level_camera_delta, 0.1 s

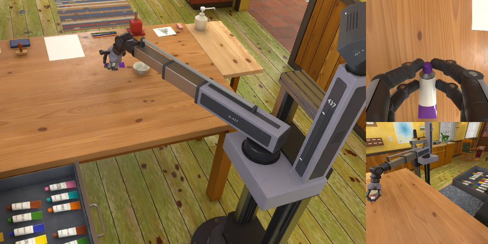R -285 1208 1732, -39 85 36, -29 -48 83, 8, tips 19 -11 146, 18 13 146, -18 19 146, -18 -19 146. Camera 2030, 7 68 73, 99 -10 0

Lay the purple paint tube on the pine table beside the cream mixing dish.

R500505500496500498492t500512494i500481491m500481492r500518493
